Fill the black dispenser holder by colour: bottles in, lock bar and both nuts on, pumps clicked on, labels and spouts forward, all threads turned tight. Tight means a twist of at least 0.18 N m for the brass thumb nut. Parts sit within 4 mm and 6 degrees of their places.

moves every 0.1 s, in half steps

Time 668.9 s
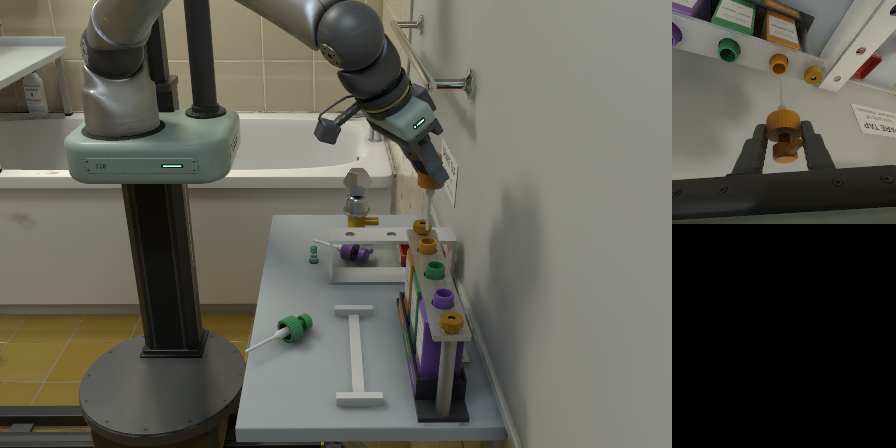C526 R535579458549583525455499589035e441511504

R503518500
R501506498498500499500
hold
hold
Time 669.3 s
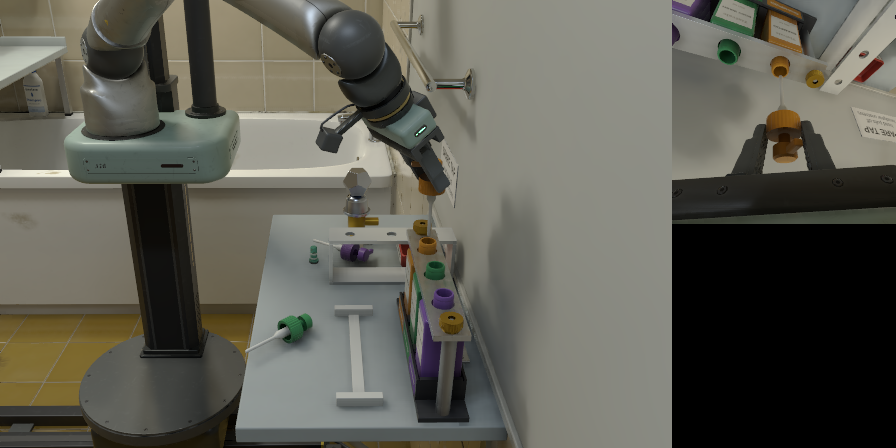C526 R536581458550583526454500589035e441513503

R498518499502500501490
R500536500502498501500
R501548498e511520496
R500550500
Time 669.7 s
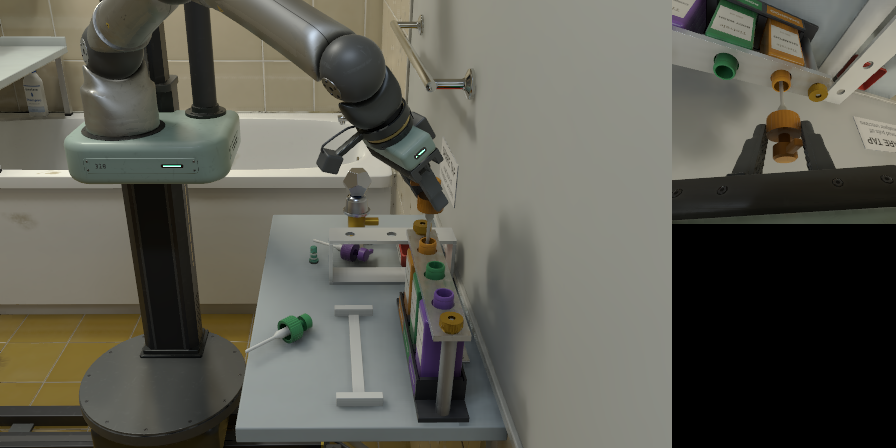C526 R536589458549583527453499588035e442516502

R499552502
R498550499
R501542498
R500536500
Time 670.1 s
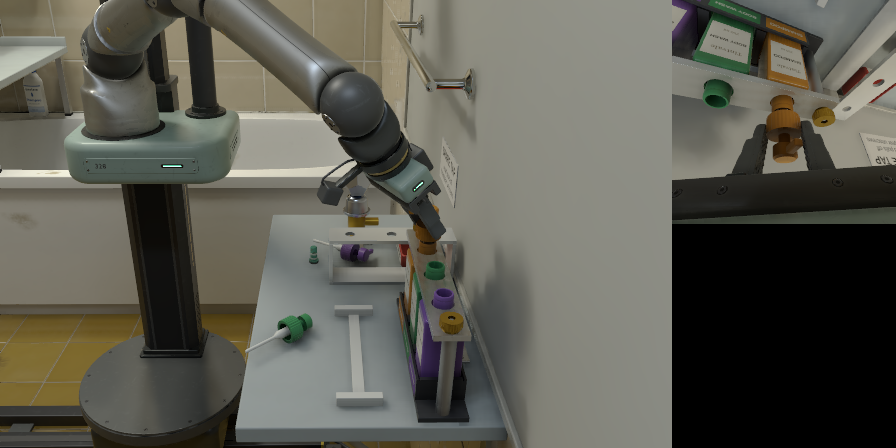C526 R536598458549583527453499589035e443520500

R500528500
R500524500
R502524501499500502500
R503524503
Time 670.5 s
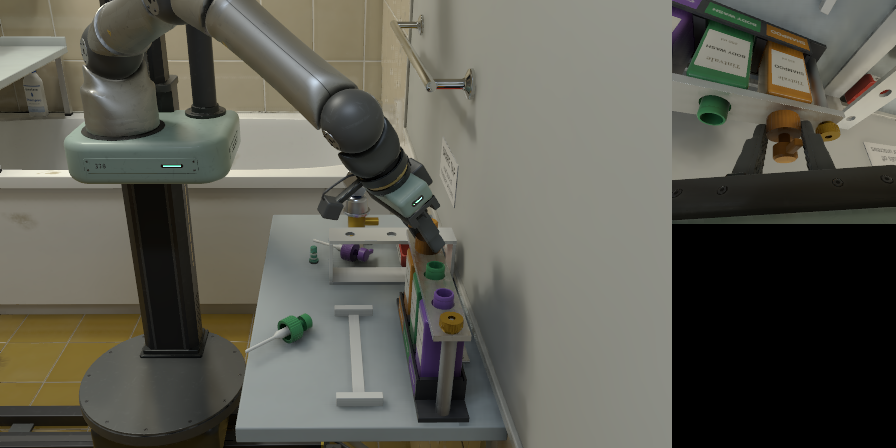C526 R536603458549583526454500589035e444523499

R503526503497500503500
R505532504499500504500
R505536504
R505538504501500506500
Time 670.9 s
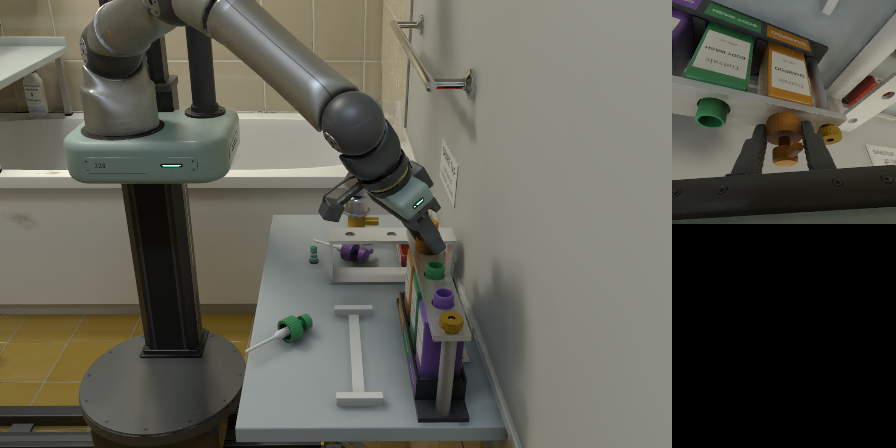C526 R536605458549583525454500589036e444523499

R505534504
hold
hold
R499516502500500500500
R496502499501500498500
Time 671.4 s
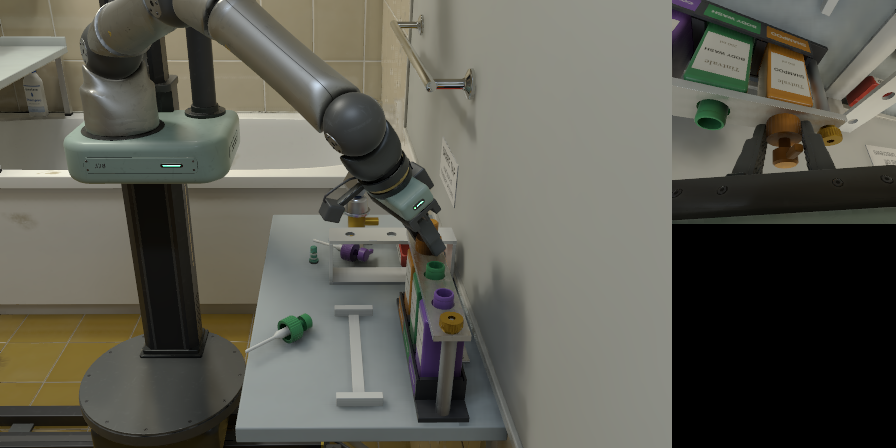C526 R536605458549583526454500589035e444523499

R496496499501500498500
R497492500
hold
R500492500
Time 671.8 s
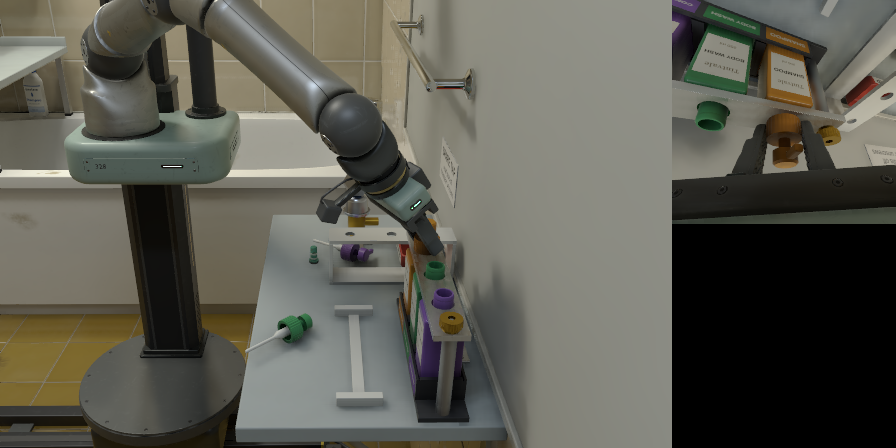C526 R535605458549583526454500589035e443523499

hold
hold
R500496500
R500500500500500500519
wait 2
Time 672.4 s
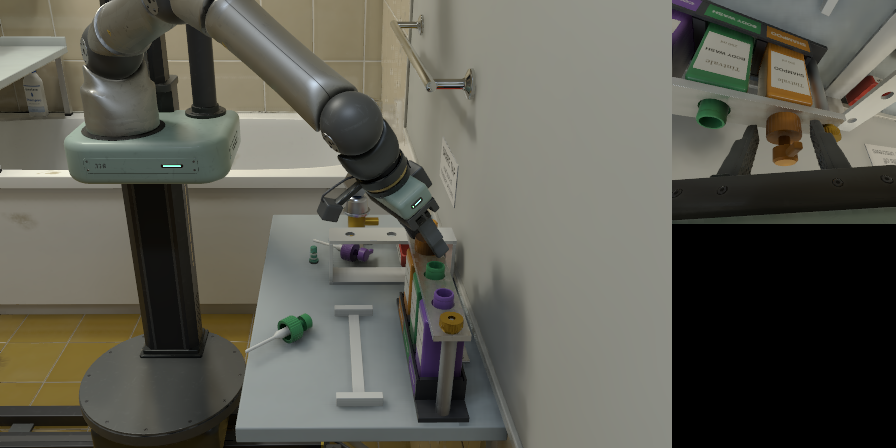C526 R536604458549583526454500589054e444522499

hold
hold
hold
hold
R488482496
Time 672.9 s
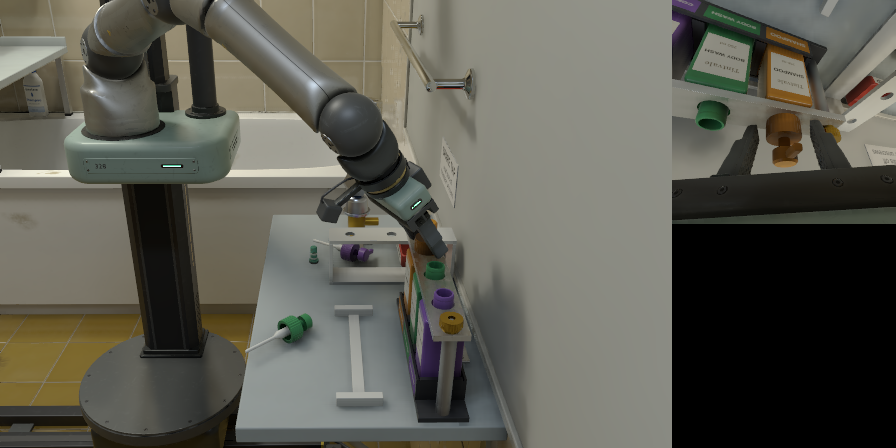C526 R535605458549583526454500589054e443523499

R475462490502500501500
R458454497502506504500
R447460511501512508500
R434464534500520513500
